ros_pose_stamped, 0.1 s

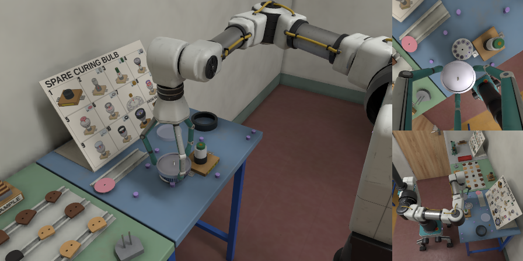R 488 46 109, 0 1 -100, -91 -42 -1, 87, tips 0 -49 199, 43 26 199, -44 25 199. Base. Camera 100 528 644, 45 -69 -57, -83 -55 0
pose: {position: {x: 0.4880, y: 0.0455, z: 0.1086}, orientation: {x: -0.844, y: 0.537, z: 0.001, w: 0.004}}
gripper: {position: 0.0873}
thumb: {thumb_x: 0.0000, thumb_y: -0.0489, thumb_z: 0.1993}
index: {index_x: 0.0434, index_y: 0.0258, index_z: 0.1994}
middle: {middle_x: -0.0439, middle_y: 0.0254, middle_z: 0.1994}
base: {forward: 0.0000, left: 0.0000, turn_left: 0.000}

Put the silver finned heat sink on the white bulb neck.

pose: {position: {x: 0.4913, y: -0.0128, z: 0.1280}, orientation: {x: -0.914, y: 0.406, z: 0.000, w: -0.002}}
gripper: {position: 0.0728}
thumb: {thumb_x: 0.0000, thumb_y: -0.0437, thumb_z: 0.1989}
index: {index_x: 0.0366, index_y: 0.0214, index_z: 0.1987}
middle: {middle_x: -0.0367, middle_y: 0.0214, middle_z: 0.1986}
base: {forward: -0.0002, left: 0.0001, turn_left: 0.000}
